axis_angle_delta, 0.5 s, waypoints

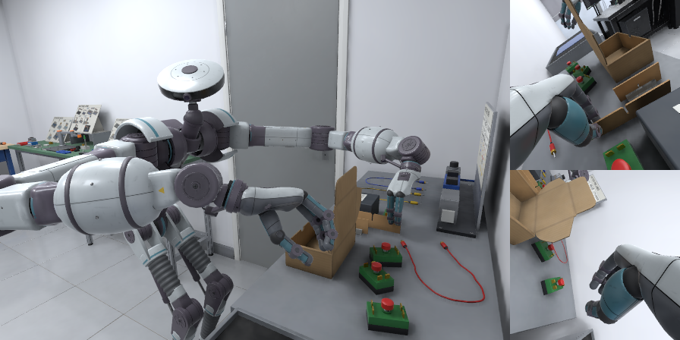R 785 -355 1097, 68 -5 -73, 46 81 37, 24, tips 22 36 153, 30 80 154, 6 81 155. L 840 192 951, -3 -11 -99, -1 99 -11, 0, tips 21 -49 152, 28 -66 154, 6 -67 154. Base. Camera 997 -856 1403, -54 80 -26, 83 55 -5

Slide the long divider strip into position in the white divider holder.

right position: 0.0 0.0 0.0; rotation: 0.84 0.14 0.52 0.1; gripper: 2.4; thumb: 0.0 0.0 0.1; index: 0.0 0.0 0.0; middle: 0.0 0.0 0.0
left position: 0.6 0.0 -0.1; rotation: 0.30 0.90 0.32 0.5; thumb: 0.3 -2.5 -1.0; index: 0.0 1.7 -0.8; middle: 0.0 0.8 -0.4
base: 0.0 0.0 0.0
